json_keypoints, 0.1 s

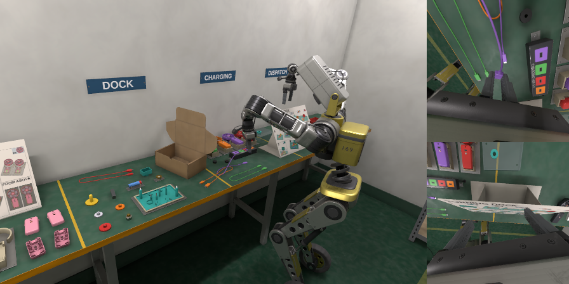R 381 -342 1111, 0 0 -100, 0 -100 0, 110. L 431 70 885, -11 -10 -99, 67 -74 0, 16. Base. Camera -134 1325 1507, 50 -77 -40, -83 -56 5
{"right": {"points": [381.2, -341.9, 1230.8, 381.2, -276.9, 1110.8, 381.2, -406.9, 1110.8]}, "left": {"points": [443.7, 82.3, 1003.8, 443.1, 57.1, 885.1, 419.0, 83.7, 885.0]}, "base": [0.0, 0.0, 0.000]}

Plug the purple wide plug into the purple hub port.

{"right": {"points": [381.1, -341.9, 1230.8, 381.1, -276.8, 1110.8, 381.1, -406.8, 1110.7]}, "left": {"points": [440.9, 64.0, 1022.6, 447.3, 55.7, 902.7, 436.1, 72.9, 902.6]}}
